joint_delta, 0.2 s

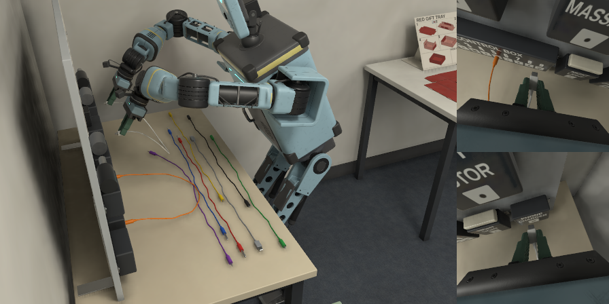R joints 139 60 -122 107 -112 54 -121, 599 -350 188, 58 -2 -81, -5 -100 -1, 16. L joints 127 -2 -106 79 -110 74 -90, 593 -72 187, 57 3 -82, 5 -100 -1, 16. Torso joints 427. Base. Camera 720 1458 1007, -28 -80 -53, -94 35 -3

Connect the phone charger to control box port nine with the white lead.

R439490487473454434503484 L445471472447460444482484 T501 B500500500
